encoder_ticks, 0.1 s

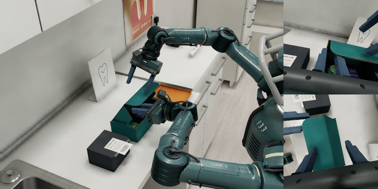R joints 118 29 -97 73 -70 78 -38, 583 -110 202, 31 28 -91, 95 -17 27, 70. L joints 102 19 -99 112 20 -80 97, 556 -21 157, 96 -17 -22, -17 -98 0, 20. Torso joints 272. Base. Camera 189 895 867, 30 -78 -55, -94 -33 -4
3389,2376,940,2877,1255,2938,1619,70,3211,2265,917,3323,2277,1142,3154,20,272,0,0,2048

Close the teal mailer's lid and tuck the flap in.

3389,2376,940,2877,1256,2938,1619,70,3187,2272,902,3338,2244,1135,3169,20,272,0,0,2048
